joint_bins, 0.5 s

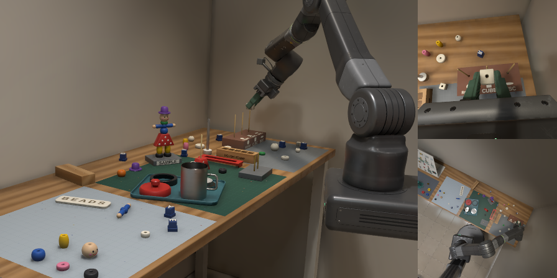R joints 62 56 55 38 45 115, 450 -631 155, 60 -21 -77, -32 -95 0, 24. Torso joints 461. Base. Camera 222 1256 458, 20 -95 -23, -98 -21 4

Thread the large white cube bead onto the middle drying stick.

127 129 128 128 128 128 51 128 128 128 128
